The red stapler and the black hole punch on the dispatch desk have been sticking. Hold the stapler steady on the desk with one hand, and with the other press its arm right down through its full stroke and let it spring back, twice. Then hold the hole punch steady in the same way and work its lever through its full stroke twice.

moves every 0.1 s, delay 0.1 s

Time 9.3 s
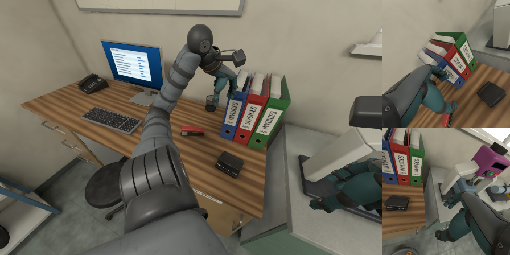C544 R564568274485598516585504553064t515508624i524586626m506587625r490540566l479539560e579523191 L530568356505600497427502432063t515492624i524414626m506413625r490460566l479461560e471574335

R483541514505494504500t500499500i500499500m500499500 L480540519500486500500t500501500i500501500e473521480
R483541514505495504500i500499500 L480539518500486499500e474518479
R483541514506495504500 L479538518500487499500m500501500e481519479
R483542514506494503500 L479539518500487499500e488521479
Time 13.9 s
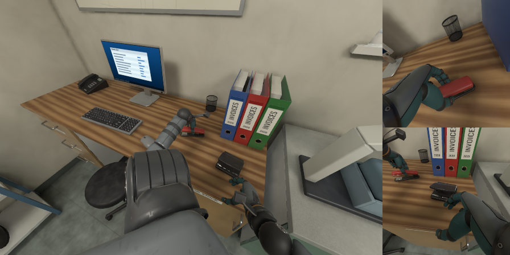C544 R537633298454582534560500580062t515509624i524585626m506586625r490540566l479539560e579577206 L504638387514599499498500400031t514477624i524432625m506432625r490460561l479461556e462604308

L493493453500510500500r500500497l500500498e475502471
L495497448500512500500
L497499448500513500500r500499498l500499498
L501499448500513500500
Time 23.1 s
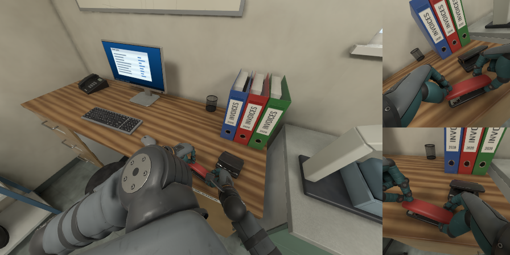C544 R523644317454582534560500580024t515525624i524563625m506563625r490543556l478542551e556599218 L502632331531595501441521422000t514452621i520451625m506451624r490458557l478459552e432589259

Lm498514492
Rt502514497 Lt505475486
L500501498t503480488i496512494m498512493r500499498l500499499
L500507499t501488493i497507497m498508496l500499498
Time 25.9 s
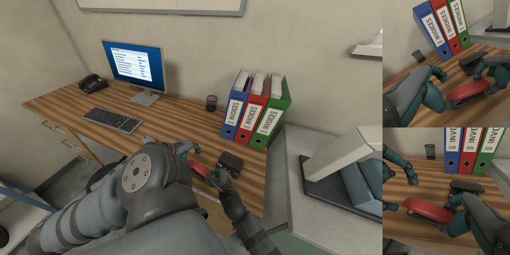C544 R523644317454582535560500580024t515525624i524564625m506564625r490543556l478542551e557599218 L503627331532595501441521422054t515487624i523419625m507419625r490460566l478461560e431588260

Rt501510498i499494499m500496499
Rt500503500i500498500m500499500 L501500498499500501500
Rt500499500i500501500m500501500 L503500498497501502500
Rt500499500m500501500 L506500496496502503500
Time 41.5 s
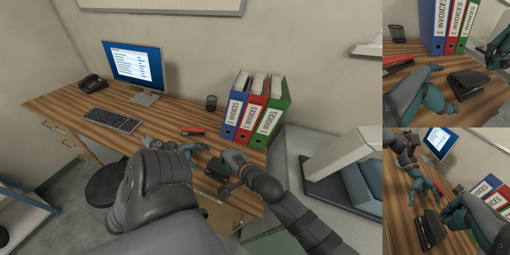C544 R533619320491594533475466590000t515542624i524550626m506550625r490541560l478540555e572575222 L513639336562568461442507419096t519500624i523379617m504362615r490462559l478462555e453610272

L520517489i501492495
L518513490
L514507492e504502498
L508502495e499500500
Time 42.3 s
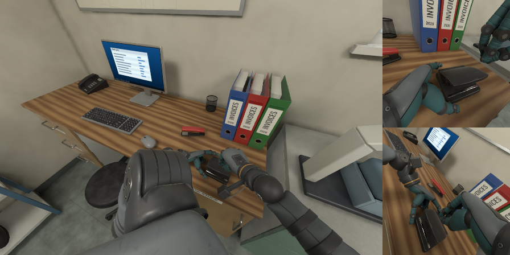C544 R533619320491594533475466590000t515542624i524550626m506550625r490541560l478540555e572575222 L523647331562568461442507419096t519500624i524370610m504362615r490462559l478462555e457613269

Lt500480500i498505504m500514508
Lt500483500i498513508m499514508
Lt500485499i498513507m499515506
L500500499t500480499m499515506
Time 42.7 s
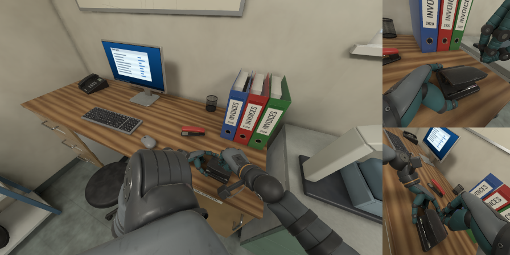C544 R533619320491594533475466590000t515542624i524550626m506550625r490541560l478540555e572575222 L523647331562568461442507419096t519491625i523375614m504375622r490462559l478462555e457613269

Lt500472496m500515505
R499500498 Lt500468495m500515505
Lt499468494i499508504
Lt497469494m500516505
hold
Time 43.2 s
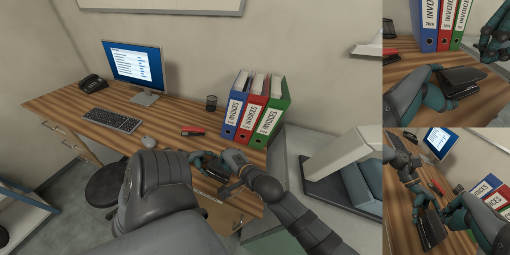C544 R533619320491594533475466590000t515542624i524550626m506550625r490541560l478540555e572575222 L523647331562568461442507419096t519490625i523378616m503377623r490462559l478462555e457613269

hold
R500509499
R501519499500501500500
R501521499
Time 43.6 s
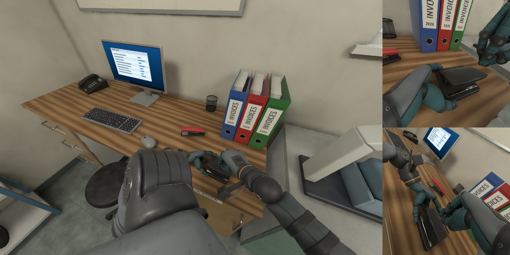C544 R533622320491594533475466591000t515542624i524550626m506550625r490541560l478540555e572576222 L523647331562568461442507419096t518490625i523377615m503377623r490462559l478462555e457613269

R500519499
R499517498e493514498
R499516497e492518496
R499515496t500507497i498496498m500496498l501500501
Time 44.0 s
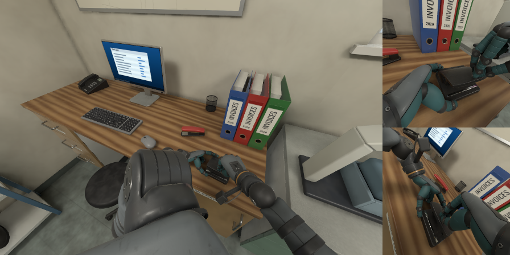C544 R533631320491594533475465591000t515543623i524550626m506550625r490541560l478540555e568583221 L523647331562568461442507419096t518490625i523377615m503376623r490462559l478462555e457613269

R499516495t502519491i497490495m499490494l501500500
R498515496t503529484i495484492m498485491r500501498l500500499
R498514496m499485491l500500498
R499513496t504524487r500501497
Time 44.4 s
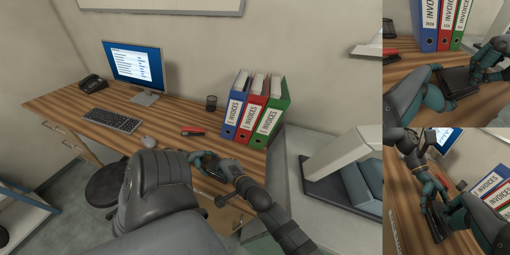C544 R532635319491594534475465590000t515548621i524550625m506548623r490542559l478540554e567586220 L523647331562568461442507419096t518490625i523377615m503376623r490462559l478462555e457613269

R499513496t503524486r500501497l500501498
R499512496t504525486i495484492
R499513496l500501498
hold
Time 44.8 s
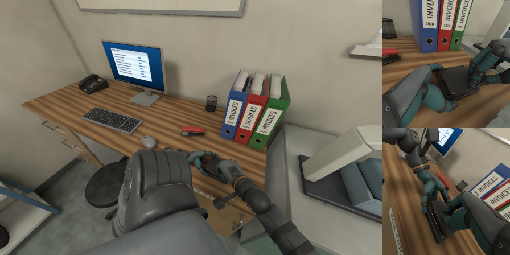C544 R532636319491593535475464590000t516548621i525550625m506548623r490543557l478541552e567587220 L523647331562568461442507419096t518489625i523377615m503376623r490462559l478462555e457613270

Rt504524487
Rt504524486r500501499
Ri494486493
R500511497
R501502499
R502491501i495485492
R502482501
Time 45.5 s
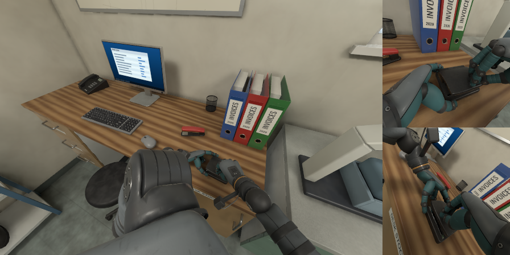C544 R533635320491593534475465590000t516549621i524550625m506548623r490543556l478542551e567586221 L524647331562568461442507419096t518490625i523377615m503376623r490462559l478462555e457613270

R501480501t503518491i496487494m499490494r499501498l500501499
R500486500t501509495i498491496m499494497l500501498
Rt500501499i500496499m499498500r500501498
Rt499494501i501500501m500502502
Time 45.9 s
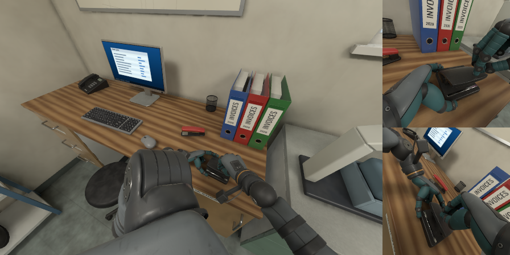C544 R533628320491594533476466591000t515549621i524551625m505548624r490544554l478542550e569582221 L523647331562568461442507419096t518490625i523377615m503376623r490462559l478462555e457613269

Rt499494501r500499502l501499502
Rr500498504l501499504
Rr500498505l501498504
R500500499l501499503
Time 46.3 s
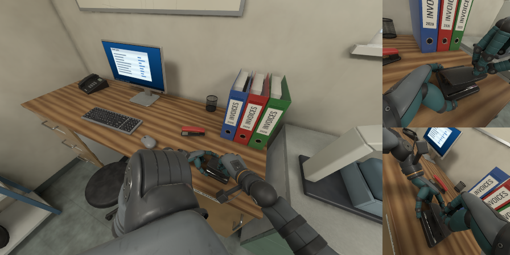C544 R533627320491594533476466591000t515544622i525551626m505549625r490542557l478541552e569582221 L523647331562568461442507419096t518490625i523377615m503376623r490462559l478462555e457613269

Rr500499502l501499502
R500499499t499498500
Rr500500501
Ri499499499
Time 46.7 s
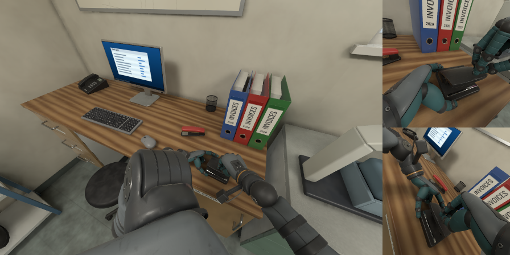C544 R534627320491594533476466591000t515544622i525551626m505549625r490541559l479540554e569581221 L523647331562568461442507419096t518489625i523377615m503376623r490462559l478462555e457613269

hold
R499504499
R498513499500501500500i500499500
R497517498
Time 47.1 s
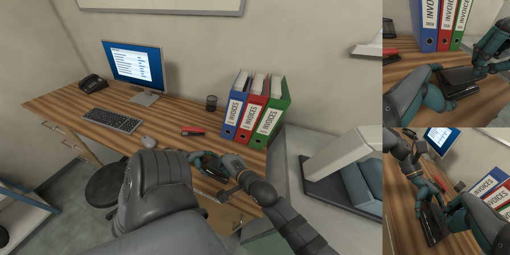C544 R534629320491594533476466591000t515543621i524551625m505549625r490541560l479540554e568583221 L523647331562568461442507419096t518489625i523377615m503376623r490462559l478462555e457613269

R497515496t499499501
R498515495t500510497i498492497m500494497r500500501l500500501
R499515496t502521491i496486494m499488493r500500499l500501500
R499514496t503526486i495484492m499485490r500501498l500501498
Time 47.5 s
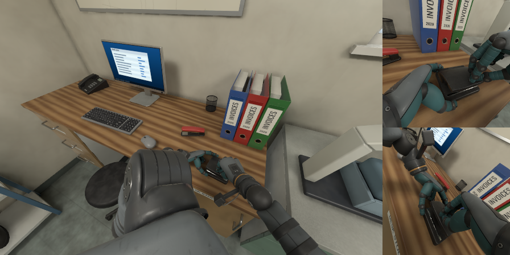C544 R532634320491594534476465590000t515546621i525550625m505549625r490542560l479540555e567586221 L523647331562568461442507419096t517489625i523377615m503376623r490462559l478462555e457613269

R498514495t503525486
R499513495t502525486m496486492r500501497l500501498
R500513495i498482491l500501498
Rt504526487
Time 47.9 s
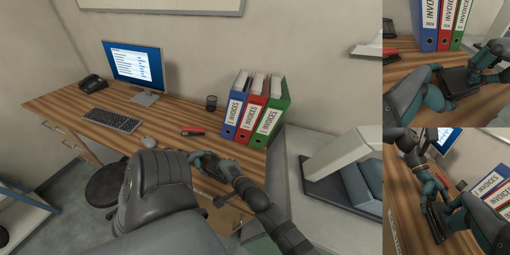C544 R532635320491593535476464590000t515547621i519553626m507549623r490543557l478541552e566587221 L523647331562568461442507419096t518490625i523377615m503376623r490462559l478462555e457613269

Ri499481491
Rr499501499
hold
R501513496t504524486
R502507497
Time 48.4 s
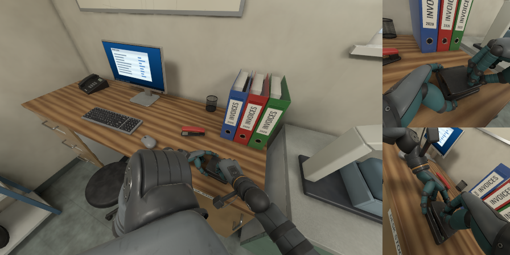C544 R532635320491593535476464590000t516549621i524551625m507549623r490543556l478542551e566587221 L524647331562568461442507419096t517490625i523377615m503376623r490462559l478462555e457613270

R503497499
R503486501m498485492
R503477500t502517490i497487494m498489494r500501498l500501498
R502479499t501509495i498491496m498493497
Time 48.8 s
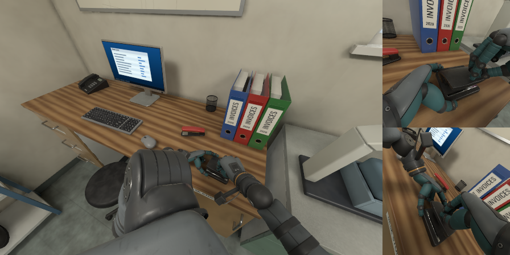C544 R533629320491594533476466591000t516549621i524551625m506549624r490544556l478542551e569582221 L523647331562568461442507419096t518490625i523377615m503377623r490462559l478462555e457613269

R500488499t499500499i499496499m499498499r500501498
R499496499t498494501i499500501m498501501
Rr500499502l501499502
Rr500498504l501498503
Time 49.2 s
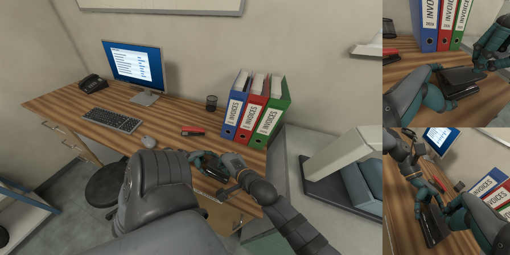C544 R533626320491594533476466591000t515546621i525552626m505549625r490544554l478543549e569581222 L523647331562568461442507419096t518490625i523377615m503376623r490462559l478462555e457613269

Rr500498504l501498504 Lt503517499i501493495m500488494
Rr500499503 Lt507521499i502494496m500486492
Rr500499502l501499502 Lt510522498i502495496m500486492
Lt503519496i501494495m500490493
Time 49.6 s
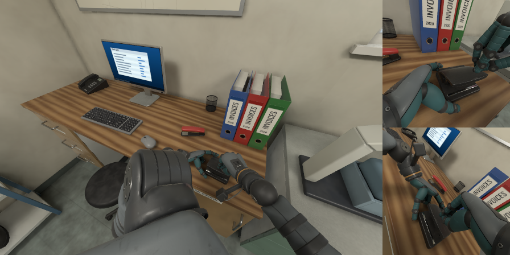C544 R533626320491594533476466591000t515544621i525550626m505549625r490542559l478541553e569581221 L523647331562568461442506419096t522505625i524372612m503366617r490462559l478462555e457613269

Rr500500501 Lt497504499i500497498m501497498
Ri500501500r500500501l500500501 Lt494496501i500499499m501500500
Rt499497500 Lt496492502i500501501
hold
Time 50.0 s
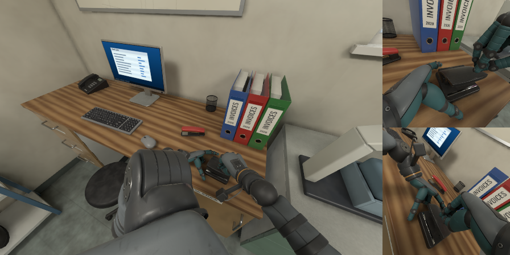C544 R533626320491594533476466591000t515544621i524550626m505549625r490541560l478540554e569581221 L523647331562568461442506419096t521511624i525369609m503361614r490462559l478462555e457613269

Li500500501
Rm500501501
Ri501502501
Rm500501500
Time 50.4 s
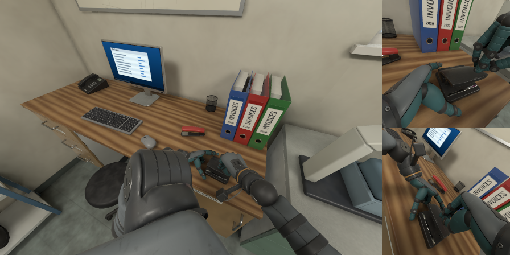C544 R533626320491594533476466591000t514542621i524549625m504550626r490541560l478540555e569581221 L523647331562568461442506419096t520507624i525369610m504361615r490462559l478462555e457613269

hold
R500495495t499495502i502506502m500504501 L494495501e492496504
R500487489t499475505i504523504m501524505r500500502l501500502 L485487505e481490509
R501482481t499453503i503546501m500545504l500500503 L476478508e478487510
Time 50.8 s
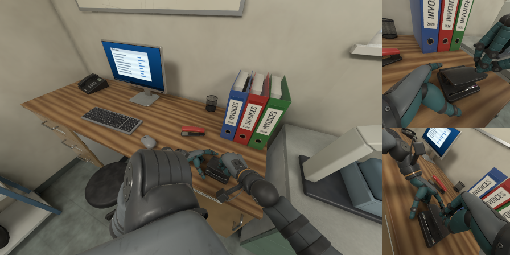C544 R534625319491594533476466591000t514540622i525552626m504552626r490541560l478540555e570581221 L521646331562568461442506419096t520507624i525370610m504361615r490462559l478462555e455612269

R501483473t501454499i499548497m501545500 L471472509e480487509
R502485468t501466496i499531496r500500502e512502475 L471467507
R503487467i497518495m501517495r500500502l500500501e511503473 L473465504
R502490466500500500500t500494498i498509497r500500502e511499473 L476463499
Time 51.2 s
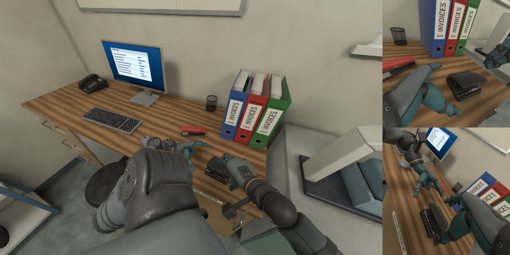C544 R535617306491594533477466591096t514488623i526601626m505602627r490541563l478540558e577581208 L508631336562568461442507419096t520507624i525370610m504361615r490462559l478462555e444604272

R502492465t500499500r500500502 L481460493
R502493468t501500500l501499501 L486463490
R501494475t501501501r500499501 L491471489
R500496484i500503499r500499501 L496482492e499500497
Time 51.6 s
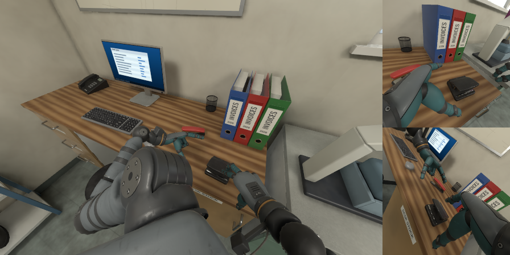C544 R536614293491594534477465591096t515487623i524603625m506607625r490541565l479539559e580580197 L502615333562569461442507419096t520507624i525370610m504361615r490462559l478462555e438599271

L498493496
hold
hold
hold
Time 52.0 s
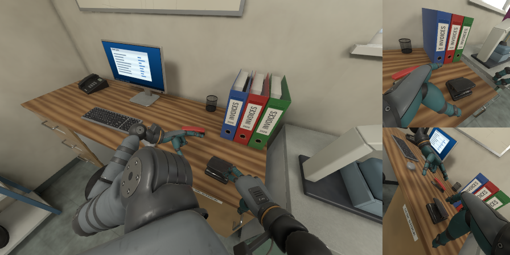C544 R536613292491594533477466591096t515488623i524604625m506607625r490540566l479539559e581579196 L501613332562568461442506419096t520507624i525370610m504361615r490462559l478462555e439599270

L500499498
hold
hold
hold
hold
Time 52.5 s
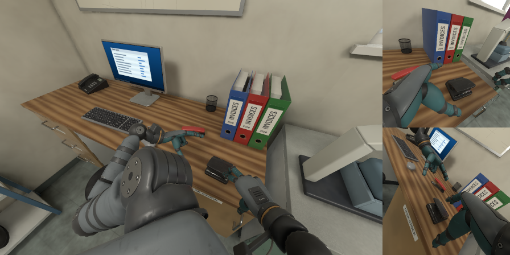C544 R536613291491594533477466591096t515488623i524604625m506607625r490540566l479539559e581579196 L501613332562568461442506419096t520507624i525370610m504361615r490462559l478462555e439599270

hold
hold
hold
hold
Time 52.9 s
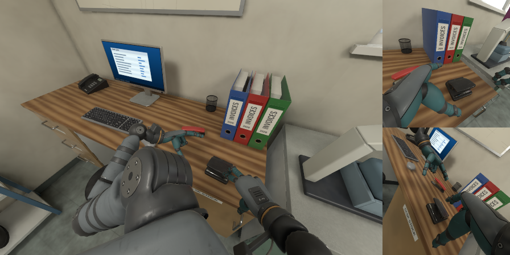C544 R536613291491594533477466591096t515488623i524604625m506607625r490540566l479539559e581579196 L501613332562568461442506419096t520507624i525370610m504361615r490462559l478462555e439599270

hold
hold
hold
hold
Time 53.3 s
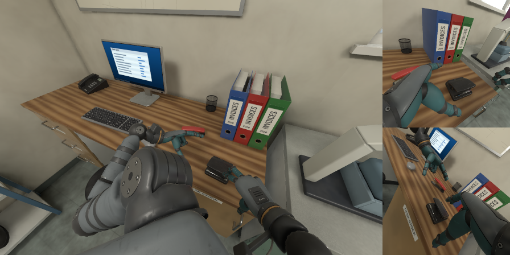C544 R536613291491594533477466591096t515488623i524604625m506607625r490540566l479539559e581579196 L501613332562568461442506419096t520507624i525370610m504361615r490462559l478462555e439599270

done
